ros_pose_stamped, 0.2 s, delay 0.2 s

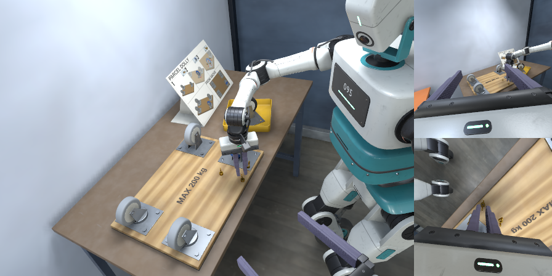R 453 -100 74, 0 0 -100, 100 1 0, 16. L 460 406 427, 46 -89 -7, -89 -46 3, 128. Base. Camera 536 686 919, 2 -77 -64, -98 10 -15
right_pose: {position: {x: 0.4527, y: -0.1001, z: 0.0742}, orientation: {x: 0.704, y: 0.710, z: 0.002, w: 0.002}}
right_gripper: {position: 0.0159}
left_pose: {position: {x: 0.4604, y: 0.4059, z: 0.4267}, orientation: {x: 0.631, y: -0.371, z: 0.577, w: 0.363}}
left_gripper: {position: 0.1280}
base: {forward: 0.0000, left: 0.0000, turn_left: 0.000}

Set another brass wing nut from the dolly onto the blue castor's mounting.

right_pose: {position: {x: 0.4510, y: -0.0993, z: 0.0499}, orientation: {x: 0.705, y: 0.709, z: 0.002, w: 0.001}}
left_pose: {position: {x: 0.4605, y: 0.4060, z: 0.4266}, orientation: {x: 0.631, y: -0.370, z: 0.577, w: 0.363}}
